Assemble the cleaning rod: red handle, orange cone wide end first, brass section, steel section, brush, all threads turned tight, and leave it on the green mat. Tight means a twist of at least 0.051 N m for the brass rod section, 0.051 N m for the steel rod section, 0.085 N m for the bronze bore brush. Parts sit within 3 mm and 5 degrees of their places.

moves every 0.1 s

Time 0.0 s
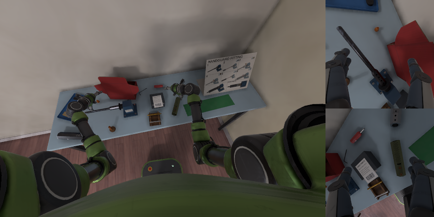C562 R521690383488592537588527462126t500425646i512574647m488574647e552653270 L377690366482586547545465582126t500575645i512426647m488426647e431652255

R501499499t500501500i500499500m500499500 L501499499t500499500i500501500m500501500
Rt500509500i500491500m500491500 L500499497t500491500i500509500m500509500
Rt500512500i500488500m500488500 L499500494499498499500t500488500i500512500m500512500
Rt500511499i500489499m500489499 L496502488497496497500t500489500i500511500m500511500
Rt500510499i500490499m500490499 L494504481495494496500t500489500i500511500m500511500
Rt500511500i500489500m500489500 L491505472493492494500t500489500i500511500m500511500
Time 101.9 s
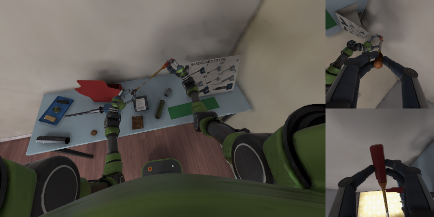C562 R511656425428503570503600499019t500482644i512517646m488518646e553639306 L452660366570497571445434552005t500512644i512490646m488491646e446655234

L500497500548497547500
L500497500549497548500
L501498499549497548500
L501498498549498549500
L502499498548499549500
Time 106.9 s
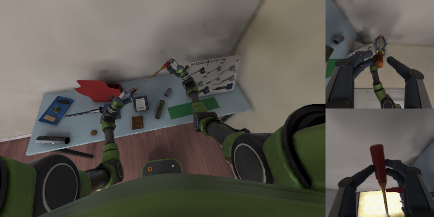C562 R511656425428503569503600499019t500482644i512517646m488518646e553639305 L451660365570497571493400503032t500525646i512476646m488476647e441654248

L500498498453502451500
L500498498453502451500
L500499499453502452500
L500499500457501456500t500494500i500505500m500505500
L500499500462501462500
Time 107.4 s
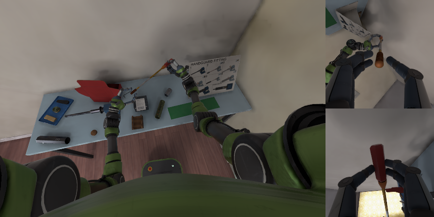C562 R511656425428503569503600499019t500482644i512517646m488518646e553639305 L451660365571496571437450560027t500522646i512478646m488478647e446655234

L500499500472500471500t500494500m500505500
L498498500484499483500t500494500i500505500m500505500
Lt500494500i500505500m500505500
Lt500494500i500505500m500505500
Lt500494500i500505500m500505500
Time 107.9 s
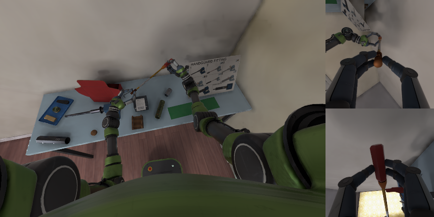C562 R511656425428503569503600499019t500482644i512517646m488518646e553639305 L451660366570496572430476567011t500513646i512485647m488485647e447654231

Lt500494500i500505500m500505500
L501499499501500501500t500499500i500500499m500505500
L502499499508500509500i500500499m500503499
L502499500518500519500t500491496i500507498m500505498
L502499501531499531500t500483492i500513496m500509495
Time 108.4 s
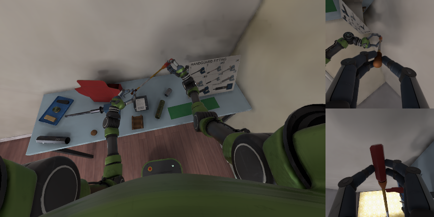C562 R511656425428503570503600499019t500482644i512517646m488518646e553639305 L451660366570497571434459563006t500511646i512486647m488489647e446655232

L501498501540497540500t500479489i500517494m500514494
L500497501546496545500i500517493m500515494
L500497500548496547500
L501498499549497548500m500514494
L501498499549498549500
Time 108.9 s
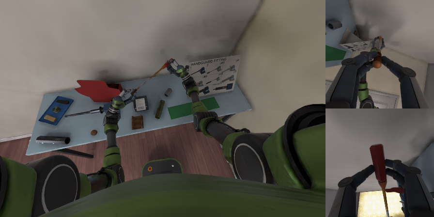C562 R511656425428503570503600499019t500482644i512517646m488518646e553639305 L452660366569497573484402511004t500509645i512486646m488490646e443655243

L501499499549499549500
L502499498548499549500
L502500498548499549500
L502500498548499549500
L502500498548499550500
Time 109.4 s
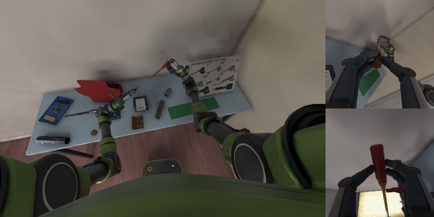C562 R511656425428503570503600499019t500482644i512517646m488518646e553639305 L452660366569496573552433447004t500509645i512487646m488490646e437653256

L502500498548499550500
L501500499548499550500
L501501499547499550500
L501501499547498550500
L501501500547498550500
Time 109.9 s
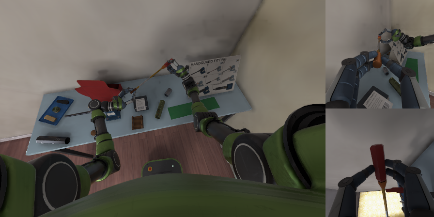C562 R511656425428503570503600499019t500482644i512518646m488518646e553639305 L452660365569495572570527435004t500509645i512487646m488490646e436652258

L501501500548498550500
L500501500548498550500
L500501500547497550500
L500500500547497550500
L500500500548496551500
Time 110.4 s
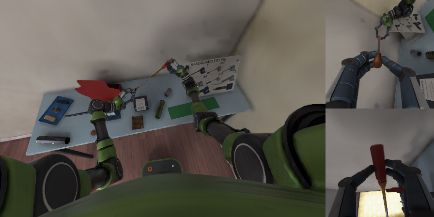C562 R511656425428503570503600498019t500482644i512518646m488518646e553639305 L452661366570495571523596484004t500509645i512487646m488490646e440654249

L500499500548496551500
L499499500548496550500
L499499500548496550500
L499499500547496549500
L500498500546496548500t500484493i500515495m500512495
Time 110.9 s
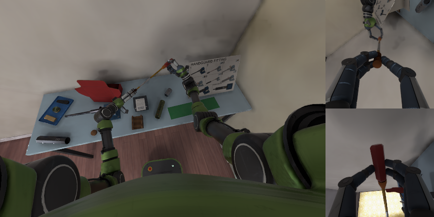C562 R511656425428503570503600499019t500482644i512518646m488518646e553639305 L452661366571495571454573550004t500509645i512487646m488490646e445655236

L500498500542496543500t500493497i500506498m500505498
L499499500535496536500t500501500i500499500m500499500
L499500501516497517500t500502500i500498500m500498500
L499500500495499495500t500503500i500497500m500497500
L500500499476501475500t500503500i500496500m500496500
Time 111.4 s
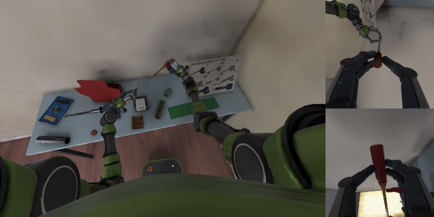C562 R511656425428503570503600499019t500482644i512517646m488518646e553639306 L452660366571496571437541566010t500513645i512484646m488488646e447654231

L499499499463501462500t500512500i500489500m500488501
L498500498455501455500t500512500
L498500498452501453500i500496500
L498500497451502452500
L499499497451503452500
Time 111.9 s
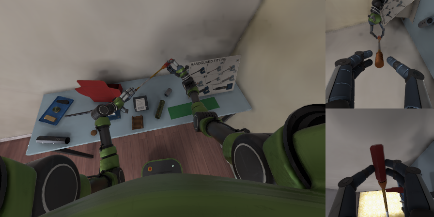C562 R511656425428503569503600499019t500482644i512518646m488518646e553639305 L452661366569496572489598517032t500525645i512476646m488476647e444655240

L499499497452504451500
L499498497452504451500
L499498497452504451500
L499498497453504452500
L499498497453504452500
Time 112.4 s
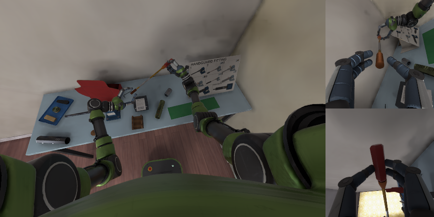C562 R511656425428503570503600499019t500482644i512518646m488518646e553639305 L451660365569496572555568451032t500525645i512476646m488476647e438653253

L500499498453504452500
L500499498453503452500
L500499498452503451500
L500499498452503451500
L501499498453503451500
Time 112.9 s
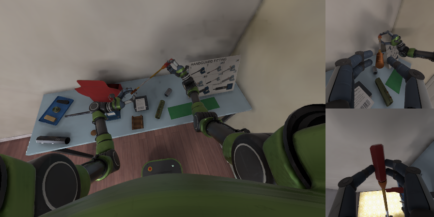C562 R511656424428503570503600499019t500482644i512518646m488518646e553639305 L451660365569497572569473433032t500525645i512476646m488476647e436652258

L501499498453503451500
L501500498453503451500
L500500498453503451500
L500499498453503451500
L500499498453502451500
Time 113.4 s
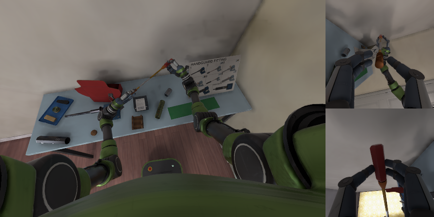C562 R511656424428503569503600499019t500482644i512518646m488518646e553639305 L451660365570497572518404479032t500525645i512476646m488476647e439653253

L501498498453502451500
L500498498453502451500
L500498498453502451500
L500499499453502452500
L501499500454502453500t500499500i500501500m500502500
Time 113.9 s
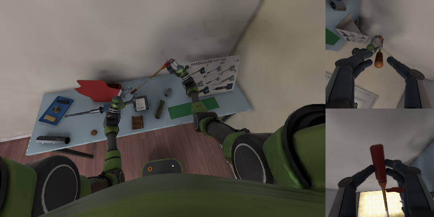C562 R511656425428503569503600499019t500482644i512518646m488518646e553639305 L451660365571497571451426546032t500525645i512476646m488476647e445655238

L500499500458501457500t500496500i500505500m500506500
L500499500464500463500
L498498500476499475500t500496500i500505500m500506500
L498498500487499486500t500496500i500505500m500506500
Lt500496500i500505500m500506500
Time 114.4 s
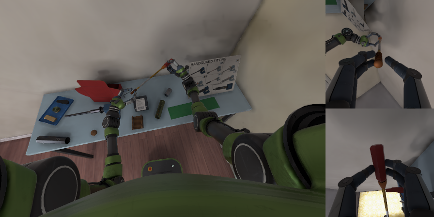C562 R511656425428503569503600499019t500482644i512518646m488518646e553639305 L451660366570496572430476567019t500519645i512483647m488485647e447654231

Lt500496500i500505500m500506500
L500499498500500500500t500496500i500505500m500506499
Lt500496500i500505500m500506499
Lt500496500i500505500m500505500
Lt500501500i500501500m500505500
L501499499507500507500t500498499i500502499m500501499
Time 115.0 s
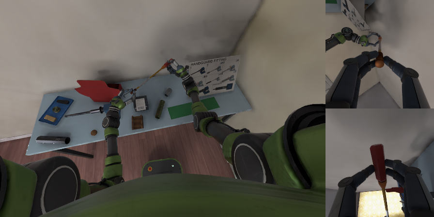C562 R511656425428503570503600499019t500482644i512518646m488518646e553639305 L451660366570496572430477567009t500516646i512488647m488492647e447654231

L502499500516500517500t500490496i500507497m500506497
L502498501529499529500t500484493i500511495m500510495
L501498501539498539500
L500497501545497545500t500486494i500512495m500511495
L500497500548496547500t500485493i500514494m500513494
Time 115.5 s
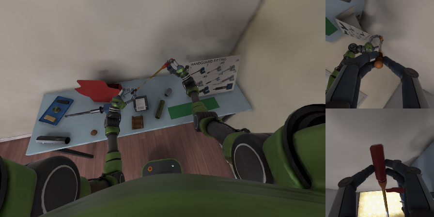C562 R511656425428503570503600499019t500482644i512517646m488518646e553639305 L452660366570497571451426546005t500513644i512490646m488492646e445655237

L501497499549497548500t500483492i500515493m500514493
L501498499549498548500
L501499499549498549500
L502499498549498549500
L502500498548499549500
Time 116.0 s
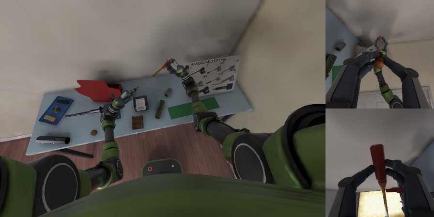C562 R511656425428503570503600499019t500482644i512518646m488518646e553639305 L452660366568496573518404478004t500513644i512490646m488493646e440654251

L502500498548499549500
L501500499548499550500
L502500499548499550500
L501500499547498550500
L501501499547498550500
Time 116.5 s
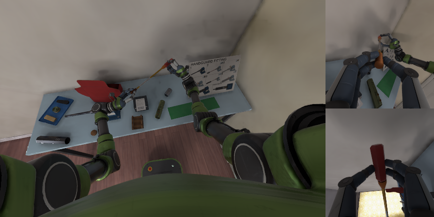C562 R511656425428503570503600498019t500482644i512518646m488518646e553639305 L452660366569495572569474433004t500513644i512490646m488493646e436652259

L501501499547498550500
L501501499547498550500
L501501499547498550500
L500501500548498551500
L500501500548497551500
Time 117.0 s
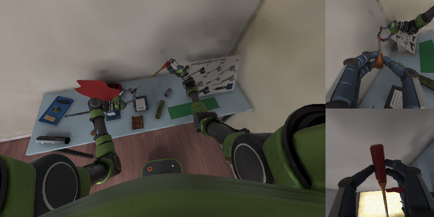C562 R511656425428503570503600498019t500482644i512518646m488518646e553639305 L452660366569495572560560447004t500513644i512490646m488493646e438653254

L500501500548497550500
L500500500548497550500
L499499501548496550500
L499499501548496550500
L499499500548496550500
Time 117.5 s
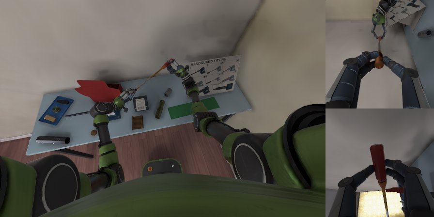C562 R511656425428503570503600499019t500482644i512518646m488518646e553639305 L452661366570495571497599511004t500513644i512490646m488493645e443655242

L500498500548496549500
L500498500547496548500t500484493i500514494m500513494
L500498500543496544500t500492497i500507498m500506498
L499498500537496538500t500501500i500500501m500499500
L499499500521496521500t500502500i500499500m500498500
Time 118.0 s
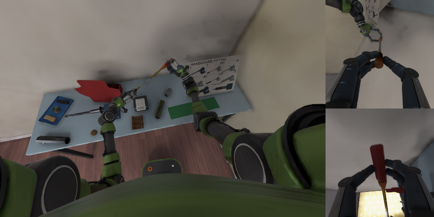C562 R511656425428503570503600499019t500482644i512518646m488518646e553639306 L452660366571496570440548564005t500513644i512490646m488493646e446655232

L499500501500498500500t500502500i500497500m500497500
L500500500479500478500t500503500i500496499m500496500
L499499499465501464500t500509500i500489500m500486500
L498500498456501456500t500511501i500488501m500484501
L497500497452501453500t500506501i500491501m500489501
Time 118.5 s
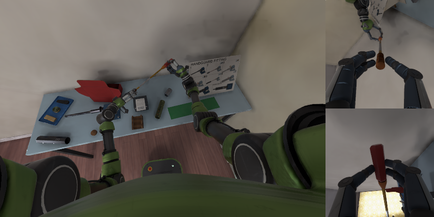C562 R511656425428503569503600499019t500482644i512518646m488518646e553639305 L452660366570495571454573551026t500523645i512480646m488481646e446655235

L498500497451502452500
L498499497452503452500i500499500
L499499497452503452500
L499498497452504452500
L499498497452504451500
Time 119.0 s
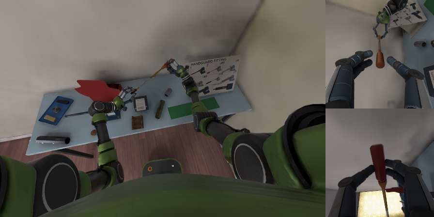C562 R511656425428503570503600499019t500482644i512518646m488518646e553639305 L452661366569496572522596485032t500525645i512476647m488476647e441654247

L499498497453504451500
L499499497453504451500
L500499498453504452500
L500499498453504452500
L500499498453503452500
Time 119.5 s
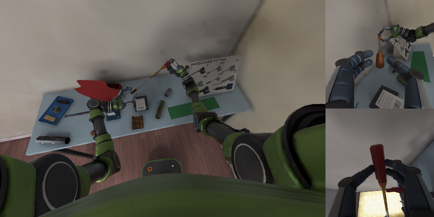C562 R511656425428503570503600499019t500482644i512518646m488518646e553639305 L451660365569496572568537437032t500525645i512476647m488476647e436652257

L500499498453503451500
L500499498452503451500
L501499498453503451500
L501499498453503451500
L501500498453503451500
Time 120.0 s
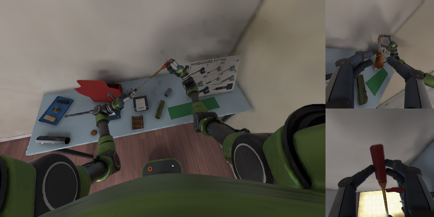C562 R511656424428503570503600499019t500482644i512518646m488518646e553639305 L451660365569497572552433447032t500525645i512476647m488476647e437653257

L500499498453503451500
L500499498453503451500
L500498498453502451500
L500498498453502451500
L500498498452502451500
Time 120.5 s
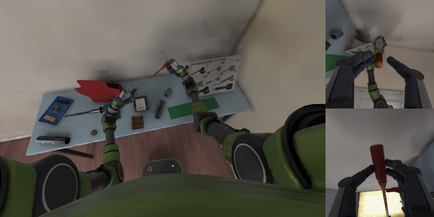C562 R511656425428503569503600499019t500482644i512518646m488518646e553639305 L451660365570497571485402511032t500525645i512476647m488476647e442655245

L500498499453502451500
L500499500454502452500
L500499500457501456500t500495500i500505500m500505500
L500499500463501462500
L499498500473500473500t500495500i500505500m500505500
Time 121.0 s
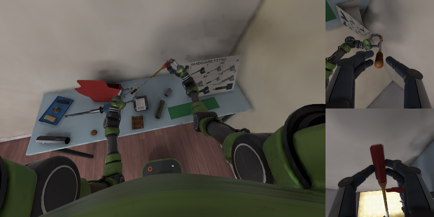C562 R511656425428503569503600499019t500482644i512518646m488518646e553639305 L452660366571496571437451561027t500522645i512478647m488478647e446655233

L498498500485499484500t500495500i500505500m500505500
Lt500495500i500505500m500505500
L500499499t500495500i500505500m500505500
Lt500495500i500505500m500505500
Lt500495500i500505500m500505500
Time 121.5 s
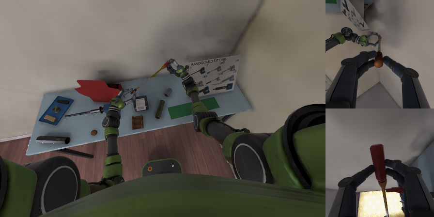C562 R511656425428503570503600499019t500482644i512518646m488518646e553639305 L451660366570496572430476567011t500514646i512486647m488486647e447654231

L501499498502500502500t500500499i500501500m500505500
L502500499510500510500t500501500m500505500
L503500499519499520500m500506500
L502499500531498532500m500506500
L501498501541497541500t500495498i500505498m500503498
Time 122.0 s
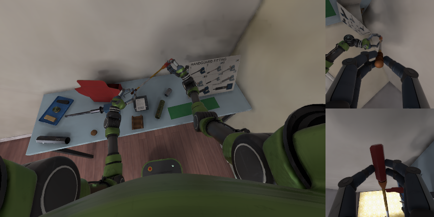C562 R511656425428503570503600499019t500482644i512517646m488518646e553639305 L452660366570497571437451560009t500515646i512486647m488493647e446655233

L500497501547497546500t500487495i500510496m500507496
L500498500548497548500t500481491i500515494m500512493
L500498499549497549500t500481490i500516493m500513493
L501499498549498549500t500483491i500517493
L501499498548498549500m500509496
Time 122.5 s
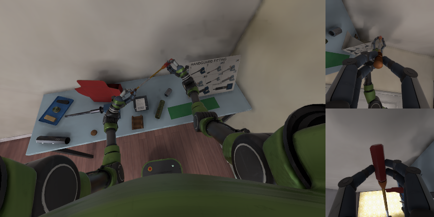C562 R511656425428503570503600499019t500482644i512518646m488518646e553639305 L452660366569497572486401509002t500511644i512488646m488497644e442654247

L501499498548499549500t500484492i500518492
L501500498548499549500
L501500498548499549500
L501500498547499549500
L501500498547498549500
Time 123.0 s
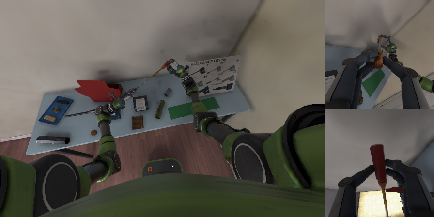C562 R511656425428503570503600498019t500482644i512518646m488518646e553639305 L453660366569496572558443442002t500511644i512488646m488497644e437652258

L500500498548498549500t500489495i500514494m500504498
L500501498548498549500t500487494i500515494m500505498
L500500499547499549500t500485493i500516493m500506497
L500500499547498549500t500483492i500518492m500508496
L500500499547498549500
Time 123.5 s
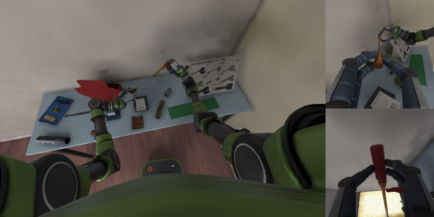C562 R511656424428503570503600498019t500482644i512518646m488518646e553639305 L453660366569495572567540438002t500512644i512488646m488497644e437653257

L500500499547498550500
L500500499547497550500
L500500499547497550500
L500500499547497549500
L499499499547498549500
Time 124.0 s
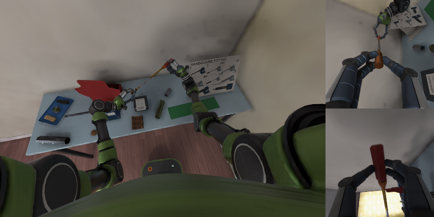C562 R511656425428503570503600499019t500482644i512518646m488518646e553639305 L452661366569496572513599494002t500512644i512488646m488497644e442654247

L499499499548497549500
L500499499548497549500
L500499498547497548500m500507497
L500498498545497546500t500486494i500515494m500505498
L500499498541497541500t500495498i500506498m500502499
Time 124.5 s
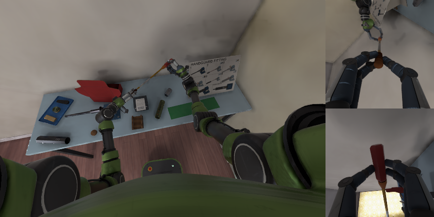C562 R511656425428503569503600499019t500482644i512518646m488518646e553639305 L452660367571496570448564556002t500512644i512488646m488497644e446655234

L499499499533496533500t500501500i500499500m500499500
L498500500514497514500t500502500i500498500m500498500
L499501500493499493500t500503500i500497500m500497500
L500501498474501473500t500504500i500497500m500496500
L499500498461502461500t500511500i500489500m500481501
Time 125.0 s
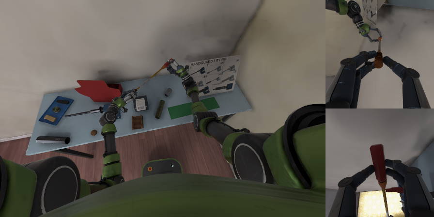C562 R511656425428503569503600499019t500482644i512517646m488518646e553639305 L452660367570495571439548563009t500516644i512484646m488494644e446655232

L498500497454502455500t500508501i500488500m500478502
L498500497452502453500t500506501i500493500m500484502
L498500497451502452500i500499500m500494501
L499500497451503452500
L499499497452503451500m500501500
